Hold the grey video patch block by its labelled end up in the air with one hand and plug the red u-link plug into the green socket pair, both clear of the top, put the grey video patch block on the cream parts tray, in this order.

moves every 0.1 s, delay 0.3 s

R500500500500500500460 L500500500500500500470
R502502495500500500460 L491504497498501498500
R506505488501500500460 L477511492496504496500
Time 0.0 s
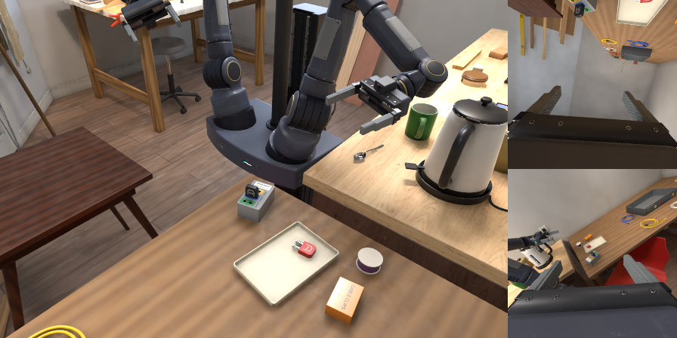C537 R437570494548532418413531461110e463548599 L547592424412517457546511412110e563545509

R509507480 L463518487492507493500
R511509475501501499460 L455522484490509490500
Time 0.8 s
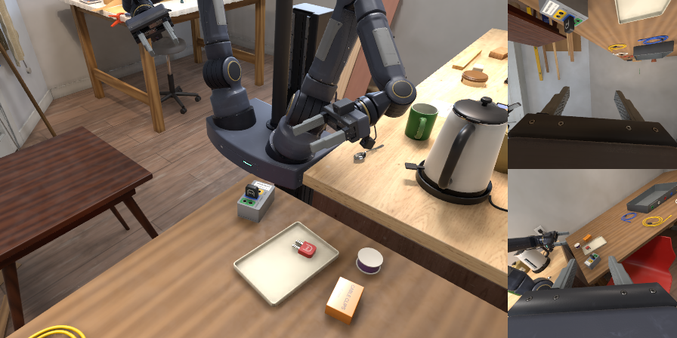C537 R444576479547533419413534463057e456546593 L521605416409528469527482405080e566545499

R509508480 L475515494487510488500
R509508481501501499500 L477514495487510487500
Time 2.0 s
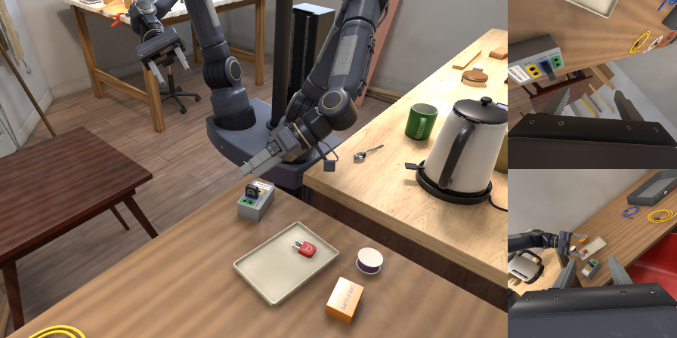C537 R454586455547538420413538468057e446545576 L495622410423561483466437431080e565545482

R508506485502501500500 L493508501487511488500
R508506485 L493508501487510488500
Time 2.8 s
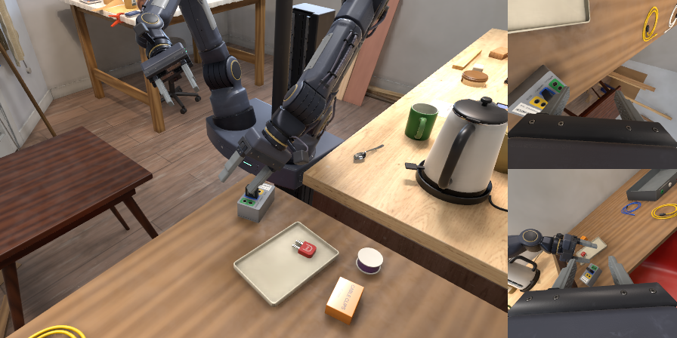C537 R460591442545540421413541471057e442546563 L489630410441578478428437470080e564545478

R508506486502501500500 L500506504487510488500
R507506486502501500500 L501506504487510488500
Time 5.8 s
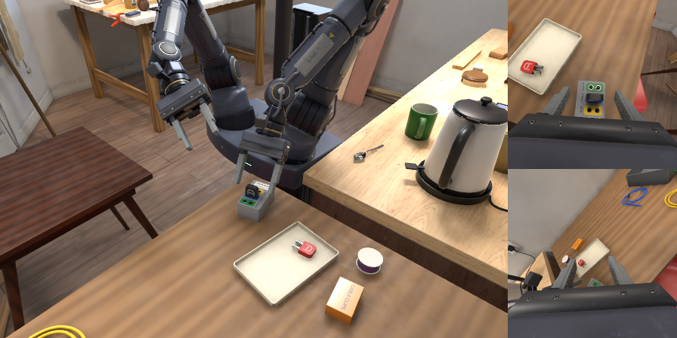C537 R473603415544546423414547480057e445551535 L499643418474580446410500544080e564545481

L498514496
L499507499
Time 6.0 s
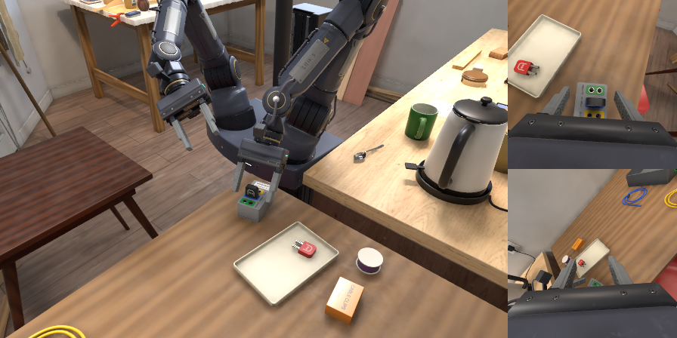C537 R473603415544546423414547480057e445551535 L498646417474580446410500544080e561545475

hold
L500499501
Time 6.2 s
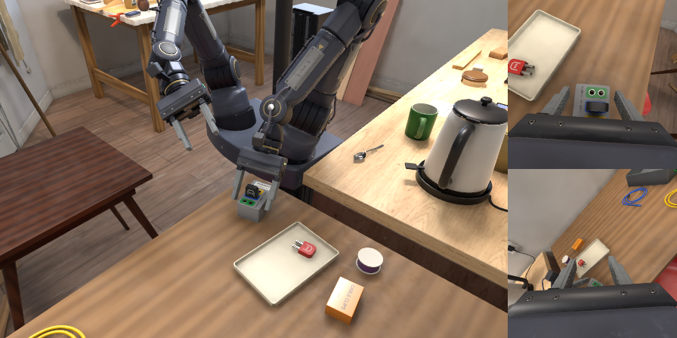C537 R473603415544546423414547480057e445551535 L497651415474580446410500544080e559546470

L500499501500500500460
L500499501500500500460
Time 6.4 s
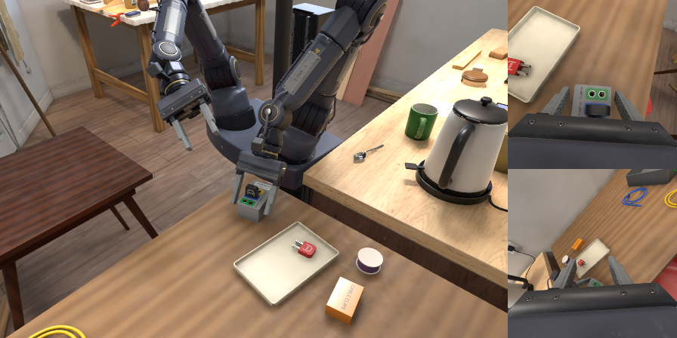C537 R473603415544546423414547480057e445551535 L497652415474580446410500544080e559546469

L500499501500500500460
hold
hold
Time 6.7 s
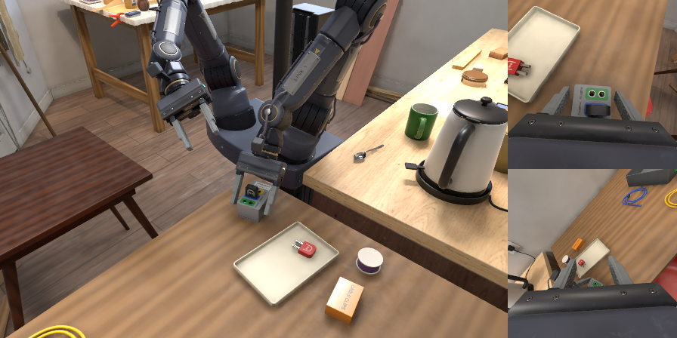C537 R473603415544546423414547480057e445551535 L497652415474580446410500544080e559546469

L500499501500500500460
L500499501500500500490
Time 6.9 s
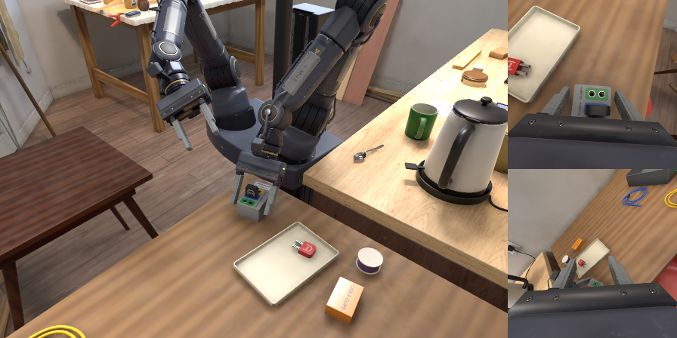C537 R473603415544546423414547480057e445551535 L497652415474580446410500544069e559546469

L500499501500500500490
L500499501500500500490
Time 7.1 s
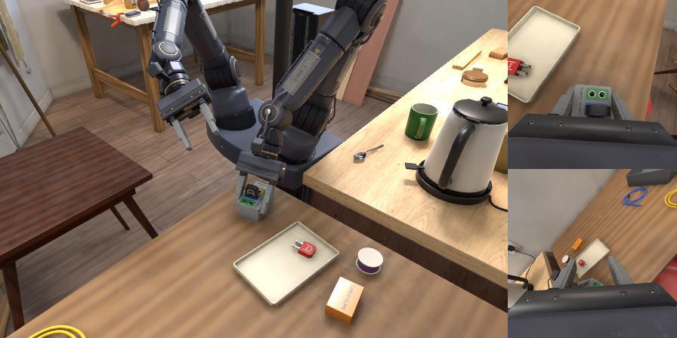C537 R473603415544546423414547480057e445551535 L497652415474580446410500543060e559546469

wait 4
R502501499 L501488500501496502500
R503502496 L500478499503493504500
R503502496501500500500 L499476499505489506500
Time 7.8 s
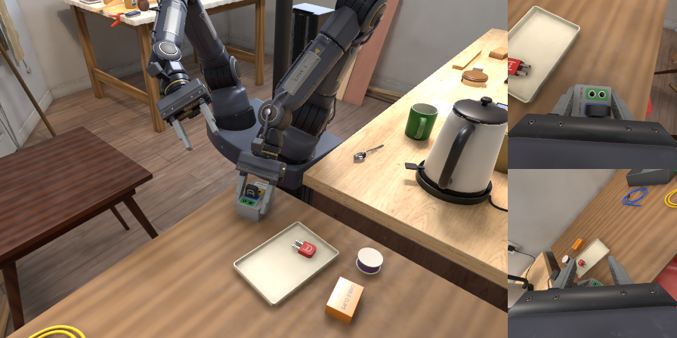C537 R473603415544546423414547480057e445551535 L497651415474580446410500543060e559546469

R502502497 L499480499506487508500
R502501498 L500485498507485509500
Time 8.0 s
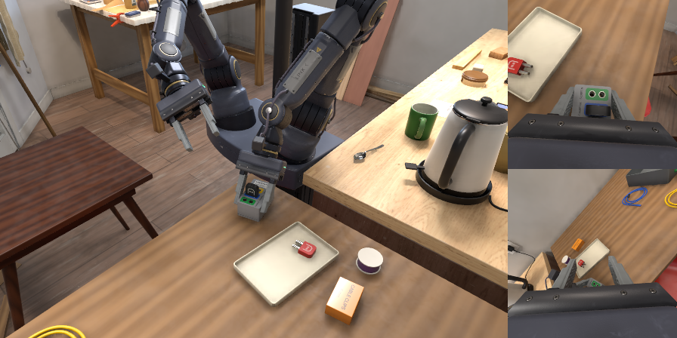C537 R473604414544546423414547480057e445551534 L497648414475580446408497539060e561545473

R502501498500501500500 L500487497507484509500
R502500498 L499489497507484509500
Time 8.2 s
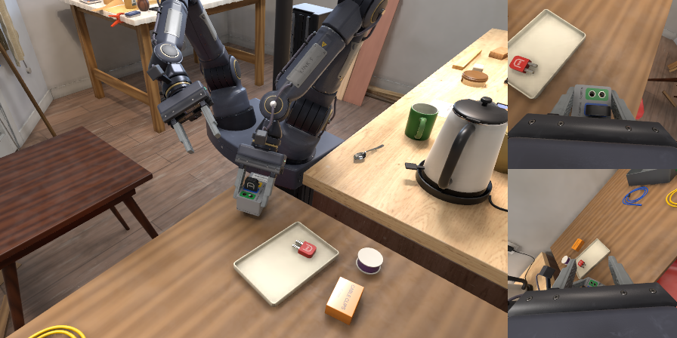C537 R474604413544547424414548480057e446551533 L497643414475582448405488527060e562545476

R502501498 L499489497508484509500
R501501499 L499490496508485509500
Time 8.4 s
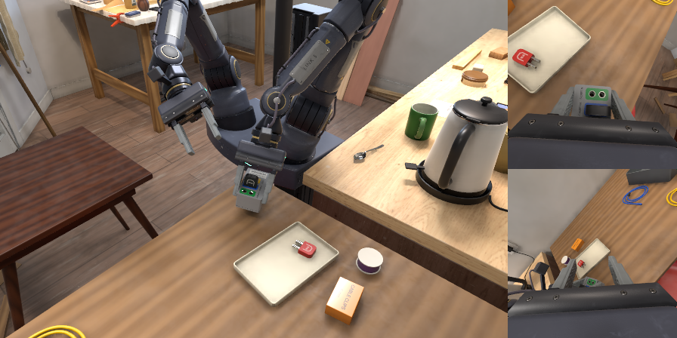C537 R474605412543547423414548481057e446551532 L497641413476583449403481516060e562545477

R501501499500500499500 L499491496507485509500
R501500499 L499492496507484509500
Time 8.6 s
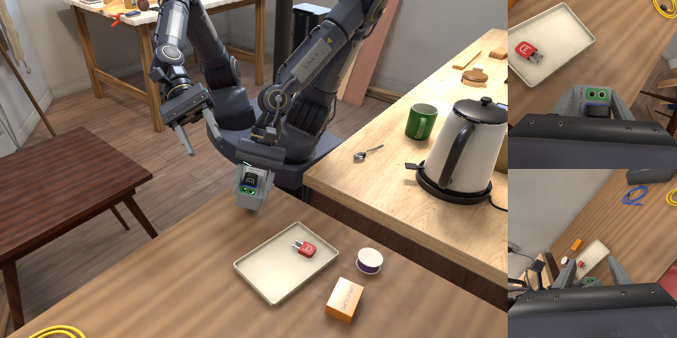C537 R474605412543547423414548481057e446552531 L497640412476584451403476506060e563545478

R501500499501500500500 L499492496507484509500
R502500499 L499493496508484509500
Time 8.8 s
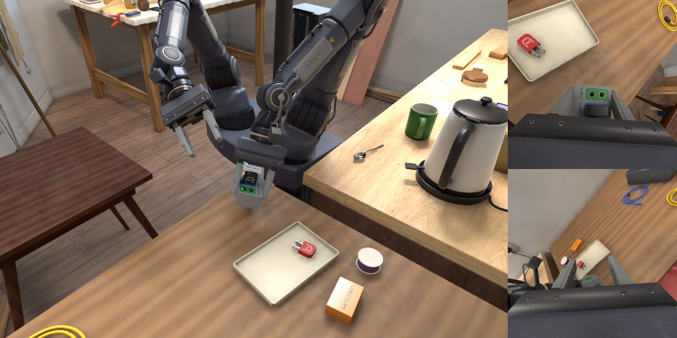C537 R475605411543547423414548481057e446552531 L497638411476585453405470494060e563545478

L499493496508485509500
R501501500 L499493496507485509500
